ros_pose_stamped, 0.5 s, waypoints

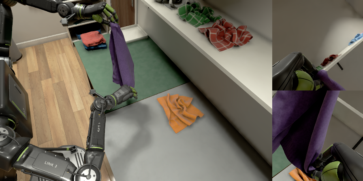R 587 -81 1051, 56 17 -81, 77 24 59, 0, tips 15 38 124, 25 52 126, 2 51 126, -13 53 123, -29 53 111. L 584 67 1387, 65 -45 -61, -50 35 -79, 0, tips 14 -38 125, 20 -52 126, 4 -50 126, -13 -47 122, -28 -49 109. Base. Camera 346 -648 1803, 28 59 -76, 90 -43 0
right_pose: {position: {x: 0.5873, y: -0.0807, z: 1.0509}, orientation: {x: 0.564, y: 0.766, z: 0.247, w: 0.183}}
right_gripper: {position: 0.0000}
right_thumb: {thumb_x: 0.0155, thumb_y: 0.0385, thumb_z: 0.1243}
right_index: {index_x: 0.0248, index_y: 0.0518, index_z: 0.1262}
right_middle: {middle_x: 0.0024, middle_y: 0.0513, middle_z: 0.1261}
right_ring: {ring_x: -0.0135, ring_y: 0.0528, ring_z: 0.1229}
right_little: {little_x: -0.0289, little_y: 0.0535, little_z: 0.1107}
left_pose: {position: {x: 0.5843, y: 0.0673, z: 1.3872}, orientation: {x: -0.414, y: 0.797, z: -0.391, w: 0.203}}
left_gripper: {position: 0.0000}
left_thumb: {thumb_x: 0.0136, thumb_y: -0.0385, thumb_z: 0.1252}
left_index: {index_x: 0.0195, index_y: -0.0517, index_z: 0.1259}
left_middle: {middle_x: 0.0044, middle_y: -0.0504, middle_z: 0.1255}
left_ring: {ring_x: -0.0126, ring_y: -0.0472, ring_z: 0.1219}
left_little: {little_x: -0.0279, little_y: -0.0494, little_z: 0.1093}
base: {forward: 0.0000, left: 0.0000, turn_left: 0.000}

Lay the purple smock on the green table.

right_pose: {position: {x: 0.5873, y: -0.0808, z: 1.0507}, orientation: {x: 0.564, y: 0.766, z: 0.247, w: 0.183}}
right_gripper: {position: 0.0569}
right_thumb: {thumb_x: 0.0150, thumb_y: 0.0102, thumb_z: 0.1248}
right_index: {index_x: 0.0208, index_y: 0.0833, index_z: 0.1258}
right_middle: {middle_x: 0.0044, middle_y: 0.0826, middle_z: 0.1253}
right_ring: {ring_x: -0.0123, ring_y: 0.0832, ring_z: 0.1220}
right_little: {little_x: -0.0277, little_y: 0.0852, little_z: 0.1092}
left_pose: {position: {x: 0.5841, y: 0.0676, z: 1.3877}, orientation: {x: -0.414, y: 0.797, z: -0.391, w: 0.203}}
left_thumb: {thumb_x: 0.0182, thumb_y: -0.0684, thumb_z: 0.1124}
left_index: {index_x: 0.0195, index_y: -0.0345, index_z: 0.1190}
left_middle: {middle_x: 0.0049, middle_y: -0.0427, middle_z: 0.1215}
left_little: {little_x: -0.0278, little_y: -0.0494, little_z: 0.1093}
base: {forward: 0.0000, left: -0.0001, turn_left: 0.000}
